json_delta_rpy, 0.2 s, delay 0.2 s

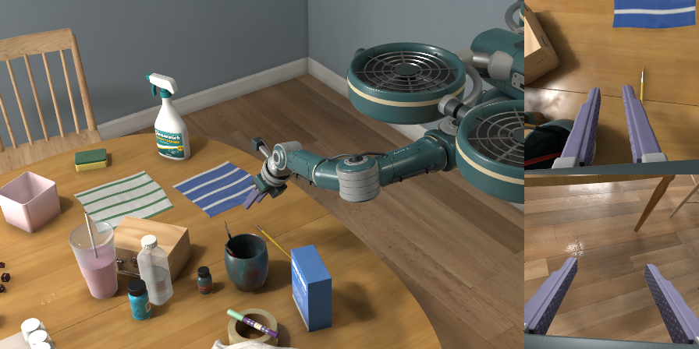R 308 -75 142, 34 63 -70, 92 -37 12, 80. L 381 495 159, 54 13 -83, 20 -98 -3, 26. Camera -913 1193 1255, 72 -40 -57, -52 -85 -5

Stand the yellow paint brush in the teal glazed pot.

{"left": {"position": {"x": 21.6, "y": -15.3, "z": -36.0}, "rotation": {"roll": -1.0, "pitch": 2.5, "yaw": -3.2}}}
